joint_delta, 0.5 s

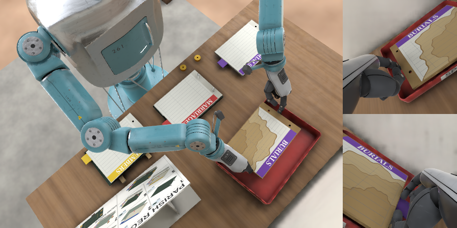R joints 82 9 -65 65 40 -64 51, 696 -9 869, 4 20 -98, 99 9 6, 13, tips 16 28 106, 17 68 107, 6 45 63. L joints 118 42 -116 93 78 -54 67, 617 219 889, -14 -15 -98, -98 -13 16, 0, tips 33 -78 94, 30 -110 122, 5 -40 64. Torso joints 212. Base. Camera 712 -191 1711, -31 15 -94, 67 74 -10

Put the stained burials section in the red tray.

R473464496397487588461487t504511496i502488494m500500500 L431463502439469560489500t500500501i509501499m500500500 B500500500
